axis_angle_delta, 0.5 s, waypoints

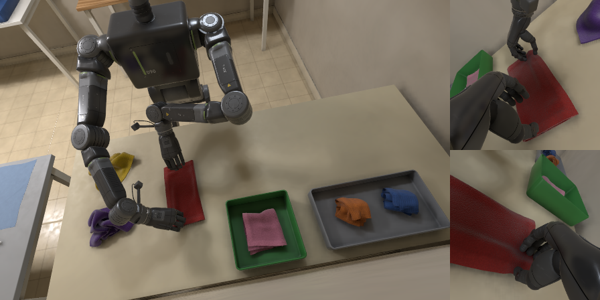R 587 -52 18, 1 6 -100, 15 99 6, 29, tips 15 26 124, 21 69 125, 4 70 125, -12 69 122, -28 71 109. L 363 -31 88, 5 1 -100, -99 -9 -5, 45, tips 15 -17 124, 21 -77 126, 4 -77 125, -12 -78 122, -28 -80 109. Base. Camera 824 210 910, -50 -2 -87, 14 99 -10

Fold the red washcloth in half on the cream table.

right position: 0.0 0.3 -0.5; rotation: 0.37 0.91 0.20 0.1; gripper: 0.0; thumb: 0.2 3.1 -1.0; index: -0.1 -2.0 -0.5; middle: 0.0 -1.2 -0.3; ring: 0.0 -0.8 0.0; little: 0.1 -0.8 0.0
left position: 0.0 0.0 0.0; gripper: 4.6; thumb: 0.0 0.0 0.0; index: 0.0 0.0 0.0; middle: 0.0 0.0 0.0; ring: 0.0 0.1 0.0; little: 0.0 0.0 0.0
